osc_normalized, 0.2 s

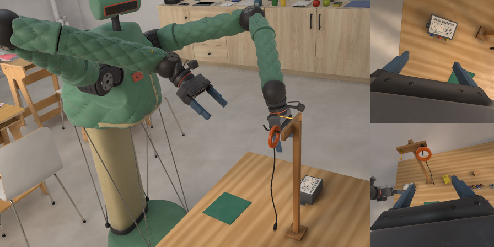R 720 -447 472, 77 -12 -62, -14 -99 3, 92. L 862 -146 201, 19 -3 -98, -13 -99 0, 110. Camera 1197 -1467 1009, -45 77 -46, 89 44 -12

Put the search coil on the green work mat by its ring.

[0.236, 0.015, -0.129, -0.011, -0.143, -0.014, -0.67, 0.042, -0.064, -0.298, -0.004, -0.031, -0.010, -1.00]
